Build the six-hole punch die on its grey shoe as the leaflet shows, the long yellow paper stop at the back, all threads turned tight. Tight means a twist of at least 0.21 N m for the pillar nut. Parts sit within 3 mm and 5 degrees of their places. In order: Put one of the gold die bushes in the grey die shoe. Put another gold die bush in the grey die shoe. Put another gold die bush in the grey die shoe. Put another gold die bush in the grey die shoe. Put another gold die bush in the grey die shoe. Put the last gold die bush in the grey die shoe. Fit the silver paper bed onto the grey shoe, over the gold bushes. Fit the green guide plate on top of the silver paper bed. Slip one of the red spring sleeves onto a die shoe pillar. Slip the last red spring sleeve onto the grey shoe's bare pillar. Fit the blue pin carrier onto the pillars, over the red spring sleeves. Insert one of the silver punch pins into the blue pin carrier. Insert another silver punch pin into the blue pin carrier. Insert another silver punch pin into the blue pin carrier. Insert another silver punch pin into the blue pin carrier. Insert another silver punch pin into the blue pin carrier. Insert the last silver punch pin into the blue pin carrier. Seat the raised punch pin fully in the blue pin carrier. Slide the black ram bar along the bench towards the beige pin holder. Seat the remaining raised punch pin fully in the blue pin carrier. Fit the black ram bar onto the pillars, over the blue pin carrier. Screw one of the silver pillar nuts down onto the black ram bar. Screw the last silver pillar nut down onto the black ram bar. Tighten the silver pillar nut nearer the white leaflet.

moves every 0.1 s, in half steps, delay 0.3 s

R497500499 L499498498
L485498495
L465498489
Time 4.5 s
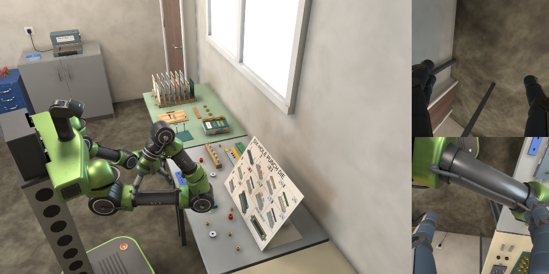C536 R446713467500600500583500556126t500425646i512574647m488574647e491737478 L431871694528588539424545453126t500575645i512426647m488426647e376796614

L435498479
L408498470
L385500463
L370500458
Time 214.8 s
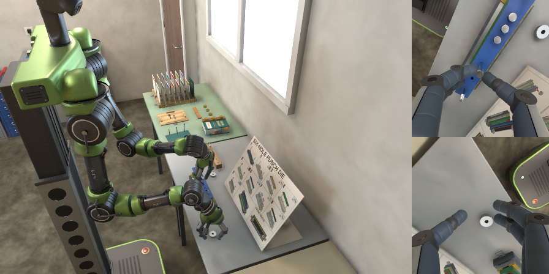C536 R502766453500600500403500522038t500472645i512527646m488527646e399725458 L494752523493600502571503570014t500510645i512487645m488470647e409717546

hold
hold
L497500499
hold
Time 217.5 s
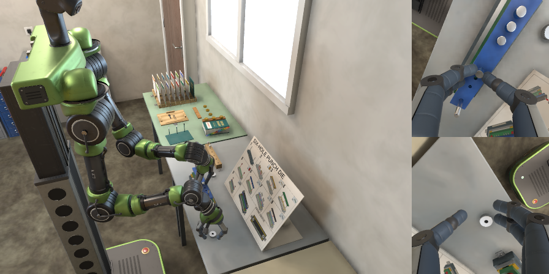C536 R502766453500600500403500522038t500472645i512527646m488527646e399725458 L494760523492600503571503570014t500510645i512487645m488470647e409717546

L493498504495500492500
L491498501501500490500
L493498497506500491500
L495500496510500496500
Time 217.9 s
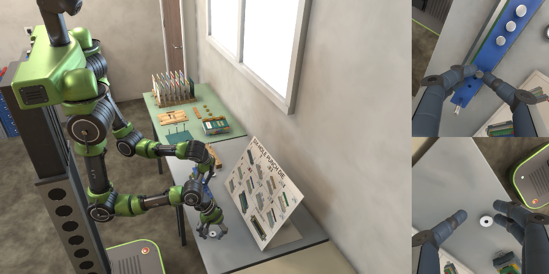C536 R502766453500600500403500522038t500472645i512527646m488527646e399725458 L494760523492600500571506570014t500510645i512487645m488470647e409717546

L500500496511498503500
L501500497508500509500
L503500498503500512500
L502498503496500512500
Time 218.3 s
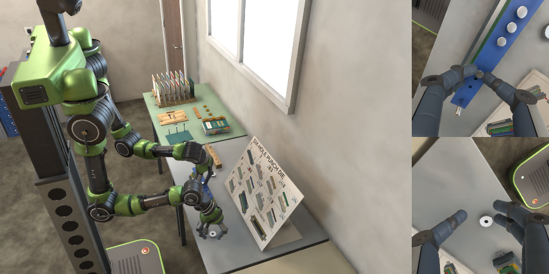C536 R502766453500600500403500522038t500472645i512527646m488527646e399725458 L494760523496600503571501570014t500510645i512487645m488470647e407718546

L501498506490500506500
L497498507486500500500
L495498508486500492500
L492498505493498488500
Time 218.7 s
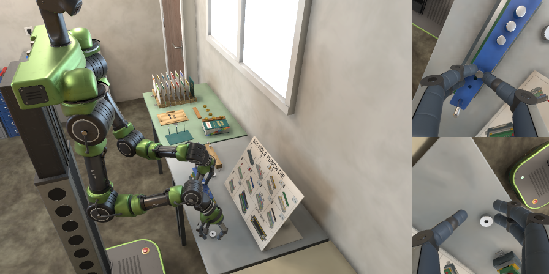C536 R502766453500600500403500522038t500472645i512527646m488527646e399725458 L494760523490599504571504570014t500510645i512487645m488470647e410717545

L491498501500500486500
L492498495510500486500
L494500494515500493500
L498502497510500501500
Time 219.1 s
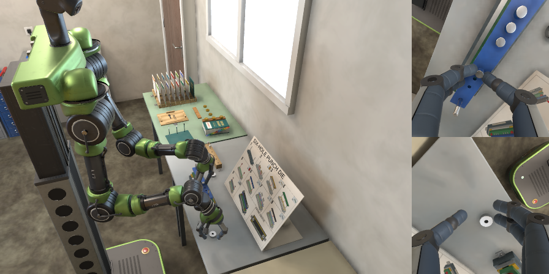C536 R502766453500600500403500522038t500472645i512527646m488527646e399725458 L494760523494600498571506570015t500510645i512487645m488470647e408718547

L502502499501500509500
L501502502496500509500
hold
hold
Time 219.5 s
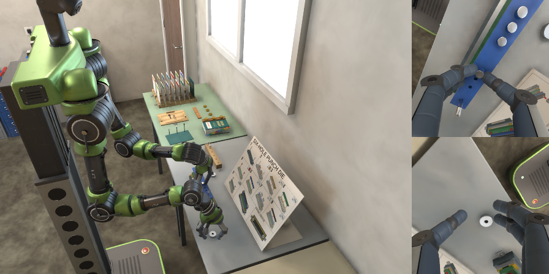C536 R502766453500600500403500522038t500472645i512527646m488527646e399725458 L494760523497600504571500570015t500511645i512488645m488470647e406718547

hold
hold
L498496501
L498494501
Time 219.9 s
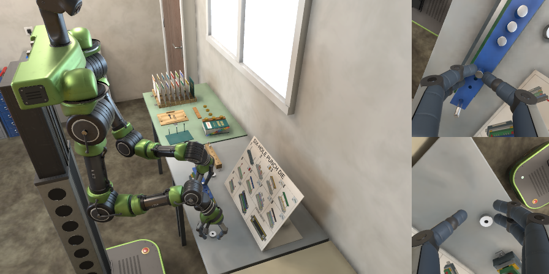C536 R502766453500600500403500522038t500472645i512527646m488527646e399725458 L494760523493600502571503570014t500510645i512487645m488470647e408718546

L498494501501500502500
L500498500502500503500
L499500503499500503500
L499500503497500502500
L496498505493500497500
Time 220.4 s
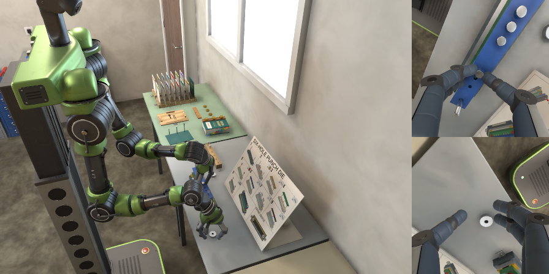C536 R502766453500600500403500522038t500472645i512527646m488527646e399725458 L494760523493600502571504570015t500510645i512487645m488470647e408717546

L495498503494500494500
L492498503497500492500
L493498500502500492500
L496498498508500495500
